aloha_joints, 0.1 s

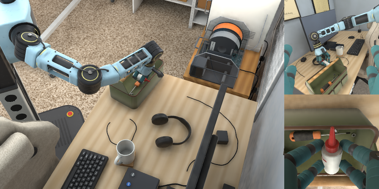R joints 67 51 -70 72 -88 92 -15, 518 -301 165, -15 23 -96, -83 -56 0, 21, tips 19 -18 131, 19 19 131, -19 19 131, -19 -19 131. L joints 53 28 -16 80 -56 92 -155, 501 118 471, -20 -98 -7, -96 21 -18, 112, tips 19 66 131, 19 -66 131, -19 -66 131, -19 66 131. Torso joints 750. Camera 156 -1197 1298, 23 56 -80, 93 -38 0
[0.922, 0.485, -0.286, 1.393, -0.981, 1.614, -2.711, 1.00, 0.019, 0.066, 0.131, 0.019, -0.066, 0.131, -0.019, -0.066, 0.131, -0.019, 0.066, 0.131, 1.175, 0.888, -1.217, 1.248, -1.540, 1.602, -0.270, 0.19, 0.019, -0.018, 0.131, 0.019, 0.019, 0.131, -0.019, 0.019, 0.131, -0.019, -0.019, 0.131, 0.750]

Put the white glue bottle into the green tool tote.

[0.922, 0.485, -0.286, 1.392, -0.981, 1.614, -2.711, 1.00, 0.019, 0.066, 0.131, 0.019, -0.066, 0.131, -0.019, -0.066, 0.131, -0.019, 0.066, 0.131, 1.138, 0.868, -1.209, 1.209, -1.491, 1.595, -0.298, 0.06, 0.019, -0.009, 0.127, 0.019, 0.004, 0.125, -0.019, 0.001, 0.125, -0.019, -0.002, 0.125, 0.750]
